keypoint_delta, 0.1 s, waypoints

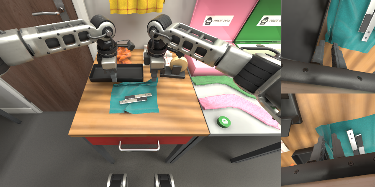R 58 385 395, 0 100 0, 0 0 -100, 18. L -115 385 392, 0 100 0, 12 0 -99, 18. Base. Head 0 52. Camera 1248, 0 79 62, 100 0 0

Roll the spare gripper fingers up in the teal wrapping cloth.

R503494489500499499501499499 L496494489508499502490499498 B500500500 E500502
